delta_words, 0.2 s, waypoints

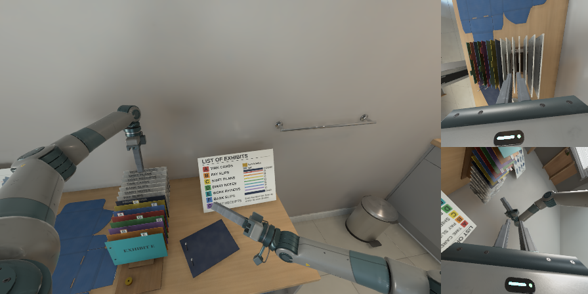R -15 539 377, -88 -14 46, -19 -77 -61, 24. L -377 572 608, 2 97 -26, -28 26 93, 12. Base. Camera 852, 0 59 81, 100 0 0

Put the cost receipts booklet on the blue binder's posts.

R left 16 down 18 near 18 tipaway 6 ccw 3 tipleft 6 L left 10 down 26 away 26 tipaway 3 cw 6 tipright 2 B500500500
